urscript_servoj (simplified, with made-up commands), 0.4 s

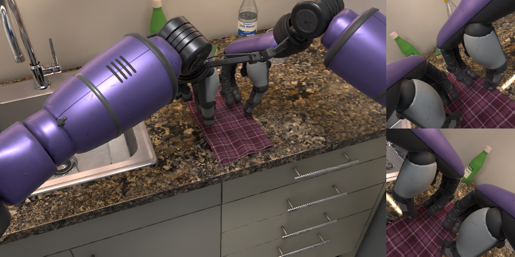R joints 49 11 -37 79 35 -74 12, 910 -77 48, -4 10 -99, 91 42 0, 31, tips 26 54 217, 41 110 219, 11 111 219, -17 70 116, -38 68 105. L joints 64 18 -69 83 36 -70 57, 892 23 48, -1 -11 -99, -99 11 0, 31, tips 27 -54 217, 41 -111 219, 11 -111 219, -17 -71 116, -38 -69 104. Torso joints 586. Camera 113 202 713, 73 -13 -67, -21 -98 -4
right: servoj([0.8550, 0.1988, -0.6471, 1.3709, 0.6073, -1.2907, 0.2153])
right: rq_move(209)
right: set_thumb([0.026, 0.054, 0.217])
right: set_index([0.041, 0.110, 0.219])
right: set_middle([0.011, 0.111, 0.219])
right: set_ring([-0.017, 0.070, 0.116])
right: set_little([-0.038, 0.068, 0.105])
left: servoj([1.1089, 0.3092, -1.1968, 1.4466, 0.6206, -1.2272, 0.9928])
left: rq_move(208)
left: set_thumb([0.027, -0.054, 0.217])
left: set_index([0.041, -0.111, 0.219])
left: set_middle([0.011, -0.111, 0.219])
left: set_ring([-0.017, -0.071, 0.116])
left: set_little([-0.038, -0.069, 0.104])
set_torso([0.586])

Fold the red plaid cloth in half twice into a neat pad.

right: servoj([0.8393, 0.1978, -0.6503, 1.3575, 0.6005, -1.2655, 0.2077])
right: rq_move(208)
right: set_thumb([0.026, 0.053, 0.217])
right: set_middle([0.011, 0.110, 0.219])
right: set_ring([-0.018, 0.070, 0.116])
right: set_little([-0.037, 0.068, 0.105])
left: servoj([1.0909, 0.3052, -1.2007, 1.4309, 0.6072, -1.2053, 0.9899])
left: set_ring([-0.018, -0.070, 0.116])
left: set_little([-0.037, -0.069, 0.104])
